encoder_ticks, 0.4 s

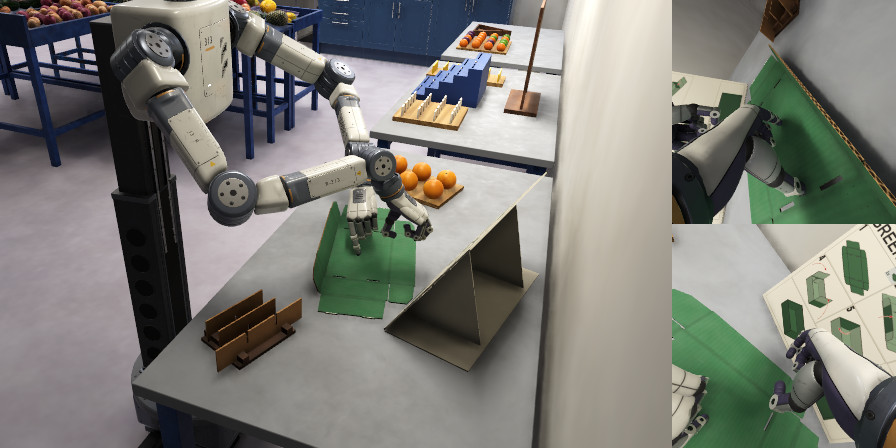R joints 42 22 -46 81 31 -71 25, 633 -120 934, -10 -3 -99, 97 23 -10, 25, tips 17 19 107, 16 74 107, 6 43 74, -10 40 66, -21 39 59. L joints 61 23 -96 83 70 -31 -28, 516 -34 864, 22 0 -98, -5 100 -1, 70, tips 14 13 122, 15 -102 125, 6 -44 74, -10 -40 66, -22 -39 60. Torso joints 828. Base. Camera 700 -1263 1624, -17 85 -50, 97 22 4
2531,2298,1522,2970,2395,1242,2335,25,17,19,107,16,74,107,6,43,74,-10,40,66,-21,39,59,2740,2306,952,2995,2841,1693,1726,70,14,13,122,15,-102,125,6,-44,74,-10,-40,66,-22,-39,60,828,0,0,2048

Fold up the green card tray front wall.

2522,2249,1513,2820,2371,1377,2296,25,16,19,107,17,74,107,6,43,74,-10,40,65,-21,39,60,2732,2300,947,2975,2846,1695,1718,55,19,8,123,17,-92,127,6,-44,74,-11,-39,67,-21,-38,60,827,0,0,2048
